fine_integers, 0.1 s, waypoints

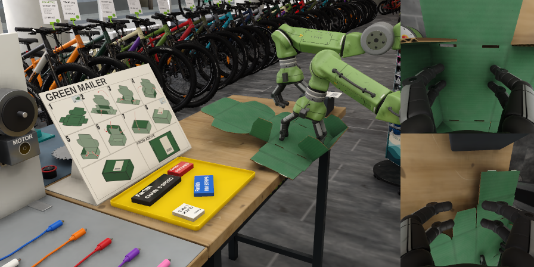R 612 -179 900, -17 0 -99, -99 1 17, 48, tips 18 -32 131, 18 32 130, -18 32 131, -18 -32 130. L 508 57 863, 27 0 -96, 96 -1 27, 85, tips 18 50 147, 18 -51 147, -18 -51 147, -18 51 146. Base. Camera 106 1263 1341, 50 -80 -34, -85 -52 -4
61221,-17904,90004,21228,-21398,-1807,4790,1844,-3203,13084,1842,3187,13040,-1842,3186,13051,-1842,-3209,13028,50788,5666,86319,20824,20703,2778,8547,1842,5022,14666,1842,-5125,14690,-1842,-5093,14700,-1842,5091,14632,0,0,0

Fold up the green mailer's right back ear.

61386,-17892,89901,21224,-21391,-1837,4927,1844,-3273,13148,1842,3262,13026,-1842,3244,13079,-1842,-3265,13055,51012,5717,85019,20838,20726,2852,6972,1842,4975,14622,1842,-4297,14845,-1842,-4559,14842,-1842,5160,14697,58,-5,2
